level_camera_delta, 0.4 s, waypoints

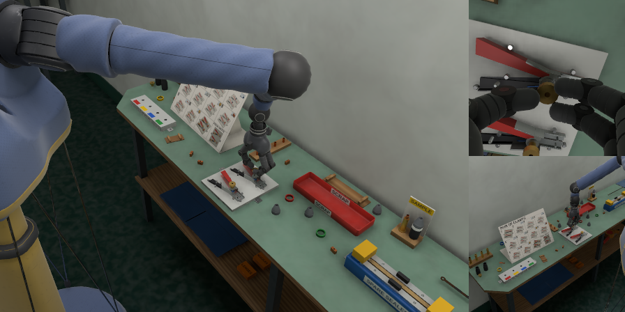R 107 1098 1284, 0 100 -1, 74 0 -67, 12, tips 0 -19 159, 15 17 161, -15 14 160. Base. Camera 1163, 2 63 78, 100 -2 0

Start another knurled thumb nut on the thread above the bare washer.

R499505501500500500488t500505498i500493497m500499500 B500500500
